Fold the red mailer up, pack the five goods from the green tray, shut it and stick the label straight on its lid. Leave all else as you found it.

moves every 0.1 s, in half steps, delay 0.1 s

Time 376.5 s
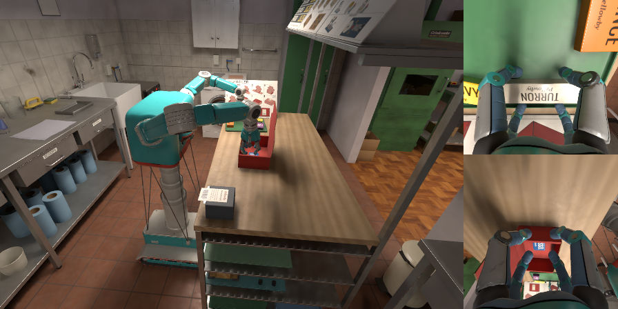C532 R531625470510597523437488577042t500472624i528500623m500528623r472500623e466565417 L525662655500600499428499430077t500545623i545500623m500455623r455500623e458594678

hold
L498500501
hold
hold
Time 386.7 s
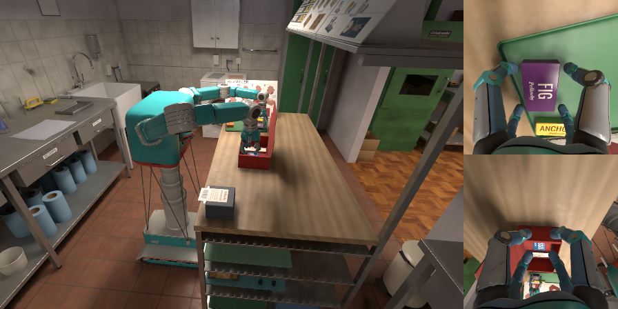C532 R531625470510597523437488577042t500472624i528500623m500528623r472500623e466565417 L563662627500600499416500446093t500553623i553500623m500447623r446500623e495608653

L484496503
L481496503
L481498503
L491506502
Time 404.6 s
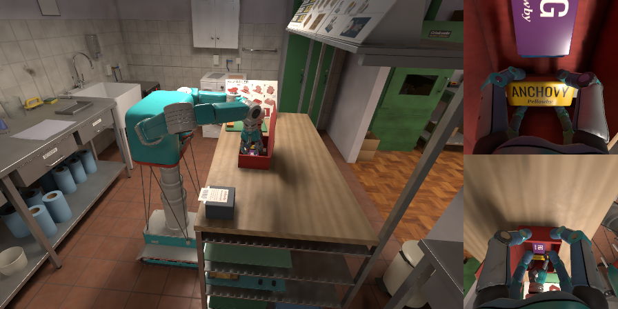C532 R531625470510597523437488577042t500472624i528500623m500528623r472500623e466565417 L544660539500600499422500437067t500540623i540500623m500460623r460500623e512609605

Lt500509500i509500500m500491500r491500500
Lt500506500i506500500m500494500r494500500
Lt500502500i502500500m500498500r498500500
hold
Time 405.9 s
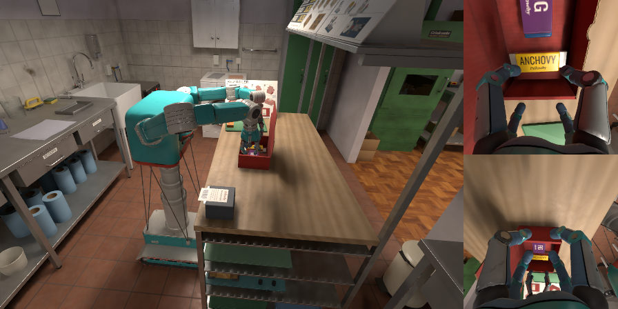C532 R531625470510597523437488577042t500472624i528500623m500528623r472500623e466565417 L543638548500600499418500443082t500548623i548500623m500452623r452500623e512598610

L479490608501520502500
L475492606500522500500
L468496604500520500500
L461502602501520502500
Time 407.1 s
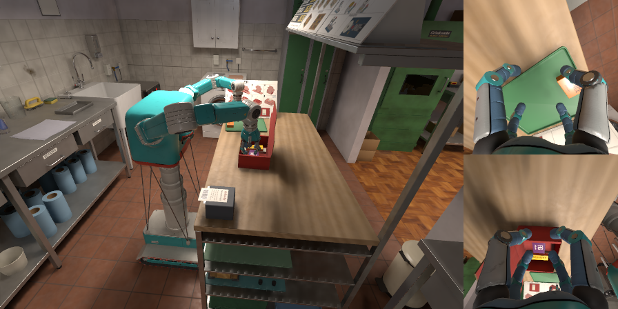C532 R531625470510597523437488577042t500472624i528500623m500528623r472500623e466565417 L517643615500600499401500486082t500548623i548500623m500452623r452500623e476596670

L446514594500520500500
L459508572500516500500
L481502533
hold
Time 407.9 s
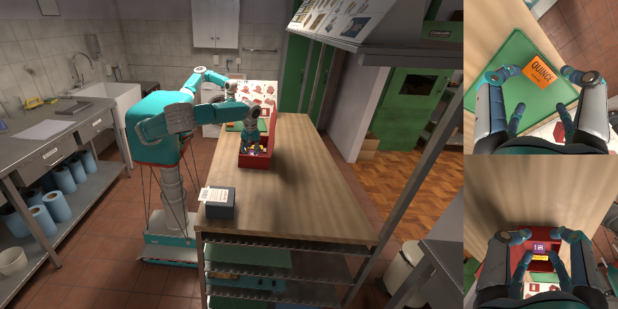C532 R531625470510597523437488577042t500472624i528500623m500528623r472500623e466565417 L508646632500600500400500498082t500548623i548500623m500452623r452500623e452586678

L500530497
L500562497500502500500
L499564498
L499548498
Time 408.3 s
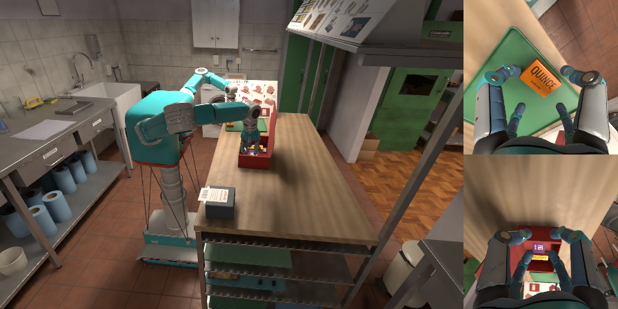C532 R531625470510597523437488577042t500472624i528500623m500528623r472500623e466565417 L508654632500600500400500499082t500548623i548500623m500452623r452500623e454588679

L497532500
L497522500
hold
hold
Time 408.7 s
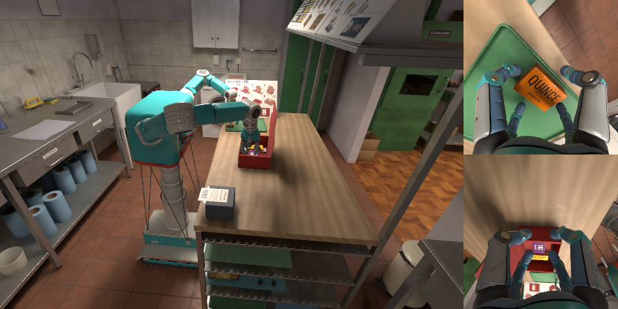C532 R531625470510597523437488577042t500472624i528500623m500528623r472500623e466565417 L508662631500600500400500499082t500548623i548500623m500452623r452500623e455591679

hold
Lt500491500i491500500m500509500r509500500
Lt500488500i488500500m500512500r512500500
L500498500t500488500i488500500m500512500r512500500
Lt500488500i488500500m500512500r512500500
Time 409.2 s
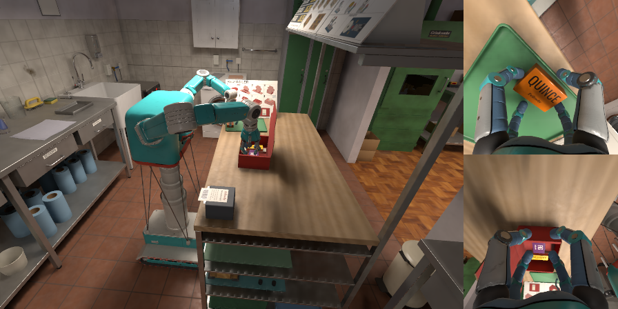C532 R531625470510597523437488577042t500472624i528500623m500528623r472500623e466565417 L508661631500600500400500499066t500539623i541500623m500460623r459500623e455591679

Lt500489500i501500500m500512500r499500500
Lt500500499i496500499m500502499r504500499
Lt500497498i487500497m500507497r513500497
Lt500491496i476500494m500515494r524500494
Lt500486495i472500492m500520492r528500492
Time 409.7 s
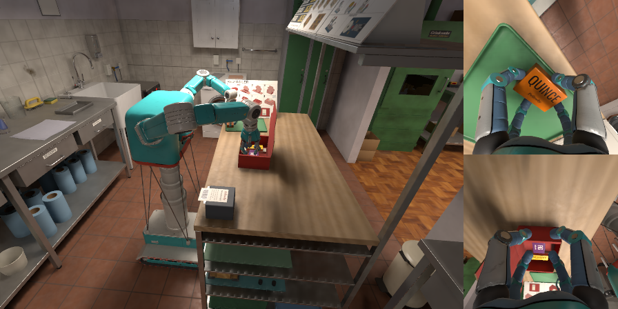C532 R531625470510597523437488577042t500472624i528500623m500528623r472500623e466565417 L508662631500600500400500499048t500531622i539500623m500470622r460500623e455591679

Li473500491
Lm500518493
hold
Lt500489496
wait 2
L499470498
L502440496
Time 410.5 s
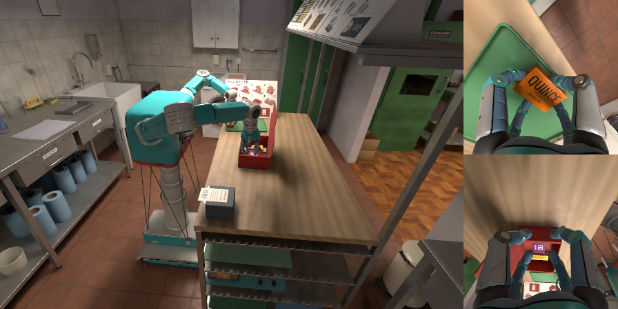C532 R531625470510597523437488577042t500472624i528500623m500528623r472500623e466565417 L508661631500600500400500499045t500529622i538500623m500471622r461500623e455592679

L510420481
L520414462500502500500
L534432436
L546456418500502500500e599532462
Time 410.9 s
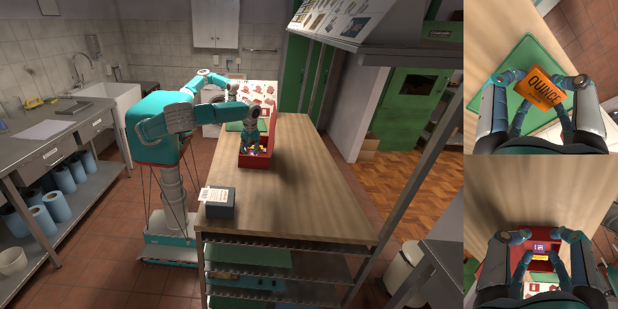C532 R531625470510597523437488577042t500472624i528500623m500528623r472500623e466565417 L511644625500600500400500500045t500529622i538500623m500471622r461500623e458590678

L551474409500504500500
L551482406500504500500
L549486407
L549486407500502500500
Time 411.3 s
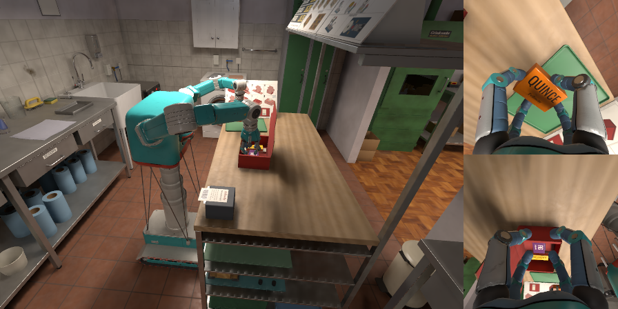C532 R531625470510597523437488577042t500472624i528500623m500528623r472500623e466565417 L524639602499600500400499503045t500529622i538500623m500471622r461500623e486598663

L548486406500504500500
L545486403499504498500e569496414
Re500498500 L541488401499504498500e556480415
L534490399e549480410
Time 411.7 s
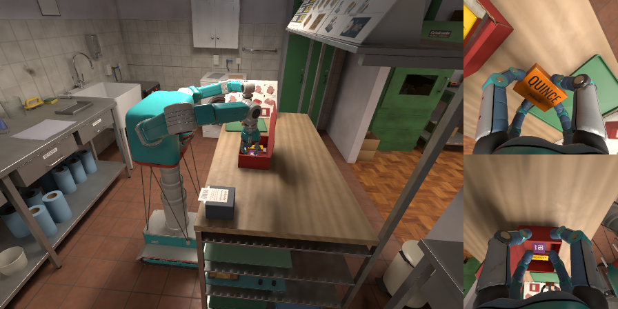C532 R531625470510597523437488577042t500472624i528500623m500528623r472500623e466565417 L533637583499600500400499505045t500529622i538500623m500471622r461500623e498599649

L526492398500504497500
L519494396
L512498395499502498500
L505500393500504500500
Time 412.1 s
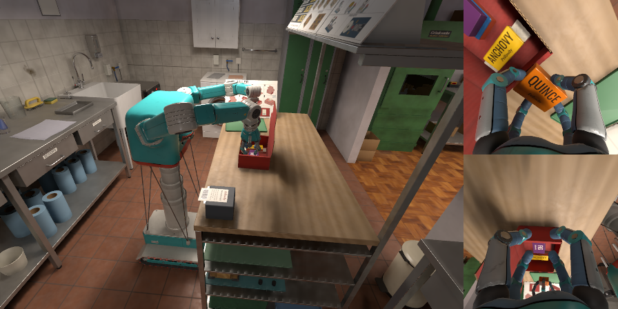C532 R531625470510597523437488577042t500472624i528500623m500528623r472500623e466565417 L539636560499600500400500507045t500529622i538500623m500471622r461500623e508596628

L501500394500504500500
L501500394499504498500
L501500394
L501500394
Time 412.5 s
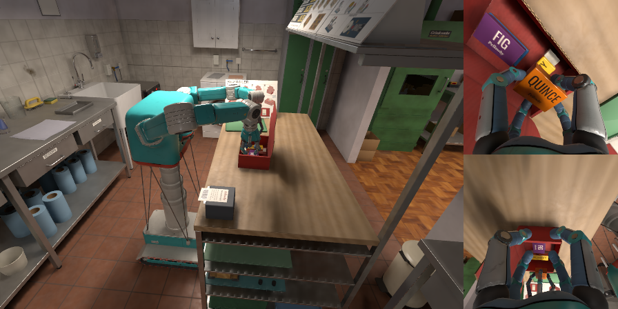C532 R531625470510597523437488577042t500472624i528500623m500528623r472500623e466565417 L540637537499600500401499510045t500529622i538500623m500471622r461500623e512596605

L502500392
L500500399
L499500440
L498498483
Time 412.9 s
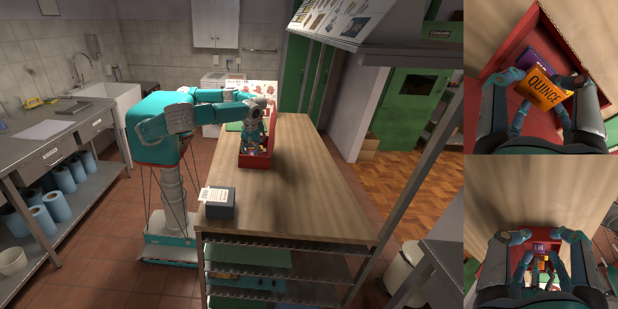C532 R531625470510597523437488577042t500472624i528500623m500528623r472500623e466565417 L540638514499600500401499510045t500529622i538500623m500471622r461500623e508595580

hold
L498496501
L499502498
L499532498
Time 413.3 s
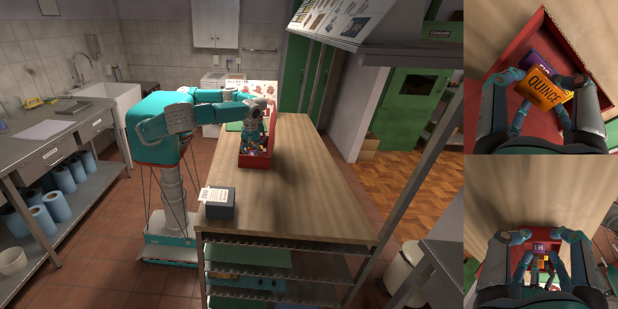C532 R531625470510597523437488577042t500472624i528500623m500528623r472500623e466565417 L540638514499600500401500510045t500529622i538500623m500471622r461500623e507594577

L498562501
L498558501
L500534500
L497512500
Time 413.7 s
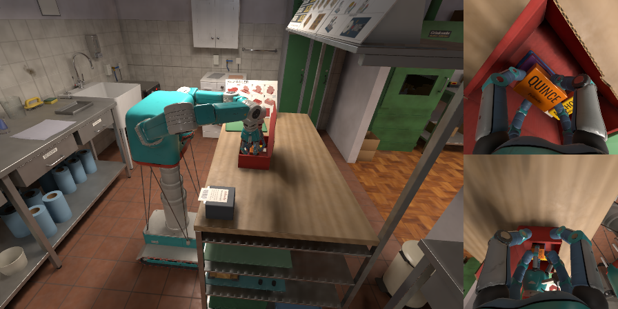C532 R531625470510597523437488577042t500472624i528500623m500528623r472500623e466565417 L541650514499600500401499510045t500529622i538500623m500471622r461500623e508600578

hold
hold
hold
hold
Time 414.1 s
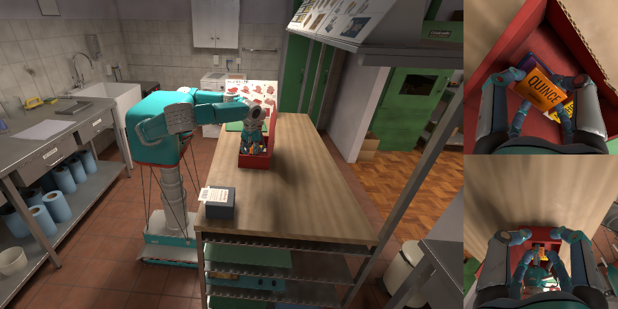C532 R531625470510597523437488577042t500472624i528500623m500528623r472500623e466565417 L540651514499600500401499510045t500529622i538500623m500471622r461500623e508601578

hold
hold
Lm500517494r527500491
hold
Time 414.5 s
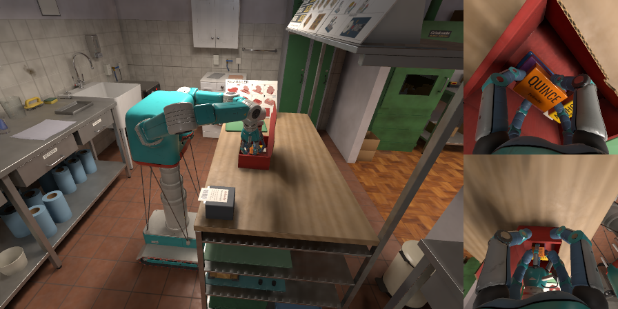C532 R531625470510597523437488577042t500472624i528500623m500528623r472500623e466565417 L540651514499600500401499510045t500529622i538500623m500471622r461500623e508601578

L498496501
hold
hold
Ri501500500m500501500r499500500 Lt500494498i486500497m500509497r514500497
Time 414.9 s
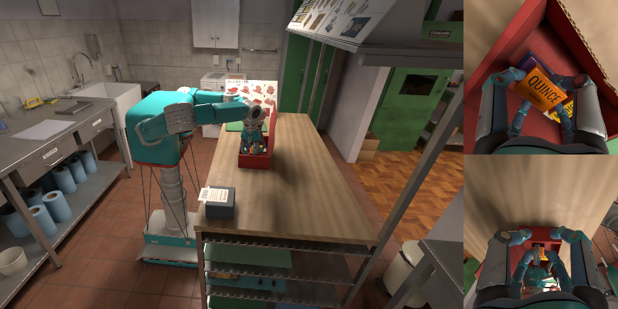C532 R531625470510597523437488577042t500472624i528500623m500528623r472500623e466565417 L540651514499600499401500510045t500529622i538500623m500471622r461500623e508601579

Lt500499500i499500500m500501500r501500500
Lt500502500i501500500m500499500r499500500
Lt500503500i502500500m500497500r498500500
Lt500504500i503500500m500497500r497500500
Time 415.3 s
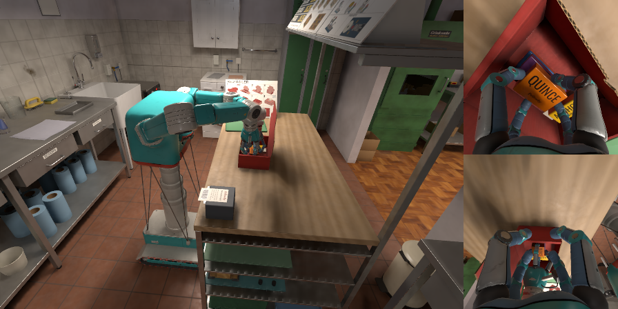C532 R531625470510597523437488577043t500472624i529500623m500528624r472500623e466565417 L540651514499600500401499510048t500531622i540500623m500469622r459500623e508601579

Lt500510500i507500500m500489500r493500500
Lt500510501m500489501r493500500
Lt500508501i503500500r497500500
Lt500504501i498500500m500495501r502500500
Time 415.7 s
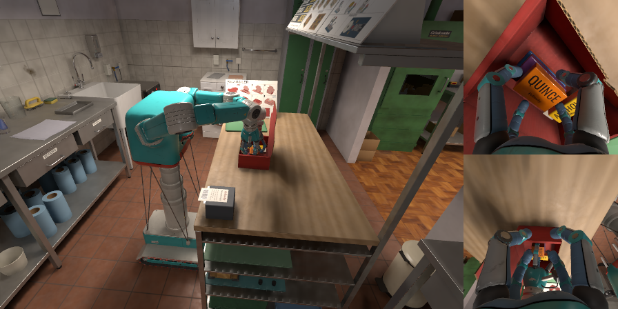C532 R531625470510597523437488577043t500472624i529500623m500529624r471500623e466565417 L540651514499600499401500510067t500541622i546500623m500460623r453500623e508601579

hold
Lt500501500
Lm500499500
L497484500500492500500
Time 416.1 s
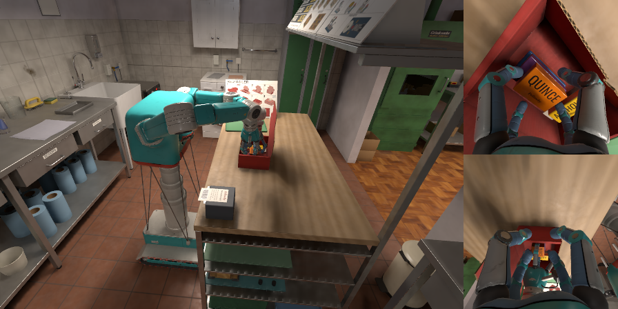C532 R531625470510597523437488577043t500472624i529500623m500529624r471500623e466565417 L540651514499600500401500510073t500543623i544500623m500457623r455500623e508601579

L497460500498476501500
L498444507494466502500
L497442515494464502500
L496450530497464503500
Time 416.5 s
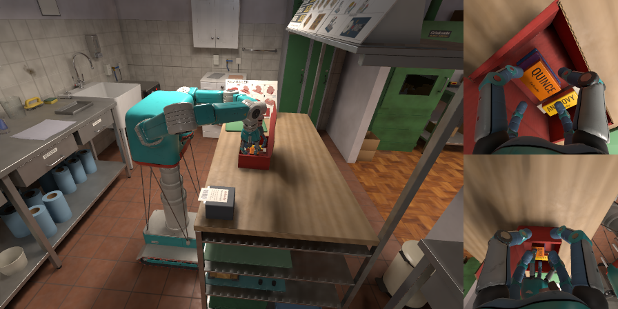C532 R531625470510597523437488577043t500472624i529500623m500529624r471500623e466565417 L540642515499600497400498491074t500543623i544500623m500456623r456500623e508598580

L495464544495464504500
L496474554495464504500
L497478558495462504500
L496480556497462503500
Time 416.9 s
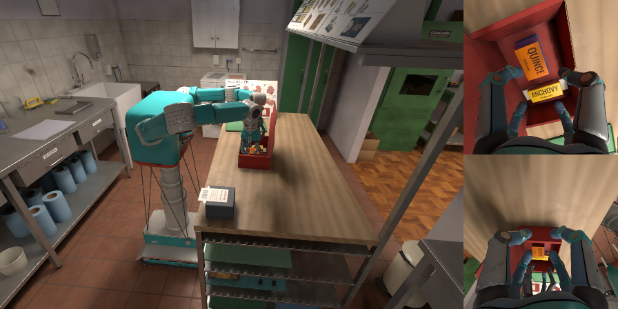C532 R531625470510597523437488577043t500472624i529500623m500529624r471500623e466565417 L540635525497600493407495464074t500543623i544500623m500456623r456500623e510595591

L495480555497464503500
L494478558495464504500
L496478556495464504500
L497478555495464504500
